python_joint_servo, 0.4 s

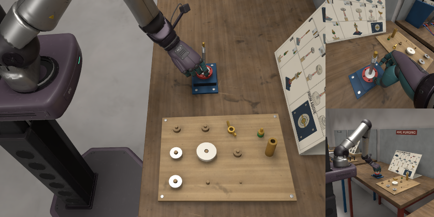R joints -13 52 21 113 73 -50 3, 516 161 926, 30 22 -93, 60 -80 0, 28, tips 15 17 124, 15 76 125, 6 44 64, -10 42 57, -22 41 52. Torso joints 802. Base. Camera 519 -558 1689, -13 59 -80, 99 5 -13
arm.servo_j([-0.234, 0.903, 0.375, 1.981, 1.275, -0.870, 0.047])
arm.gripper.move(0.028)
arm.move_thumb(0.015, 0.017, 0.124)
arm.move_index(0.015, 0.076, 0.125)
arm.move_middle(0.006, 0.044, 0.064)
arm.move_ring(-0.010, 0.042, 0.057)
arm.move_little(-0.022, 0.041, 0.052)
torso.move(0.802)
base.move(0.000, 0.000, 0.000)

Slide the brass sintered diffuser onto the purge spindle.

arm.servo_j([-0.037, 0.791, 0.316, 1.963, 1.287, -0.728, -0.105])
arm.gripper.move(0.032)
arm.move_thumb(0.015, 0.014, 0.124)
arm.move_index(0.015, 0.079, 0.125)
arm.move_middle(0.006, 0.044, 0.073)
arm.move_ring(-0.010, 0.040, 0.065)
arm.move_little(-0.021, 0.038, 0.058)
torso.move(0.803)
